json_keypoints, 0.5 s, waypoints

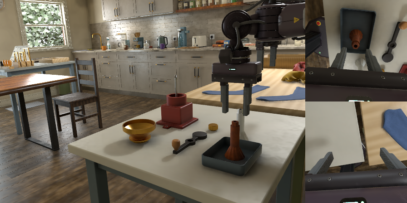R 416 -153 997, 0 0 -100, 0 -100 0, 110. L 326 270 934, 0 0 -100, 99 11 0, 44. Base. Camera 21 873 1127, 69 -68 -24, -71 -70 -6
{"right": {"points": [416.1, -152.9, 1116.5, 415.9, -88.0, 996.5, 415.9, -218.0, 996.6]}, "left": {"points": [326.9, 270.2, 1054.0, 358.1, 273.5, 933.9, 294.7, 266.4, 934.2]}, "base": [0.0, 0.0, 0.000]}

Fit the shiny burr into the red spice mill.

{"right": {"points": [416.6, -153.0, 1116.4, 416.4, -88.0, 996.4, 416.5, -218.0, 996.4]}, "left": {"points": [360.4, 181.0, 1080.8, 392.2, 184.9, 960.8, 328.8, 177.8, 960.7]}, "base": [-0.1, -0.2, 0.000]}
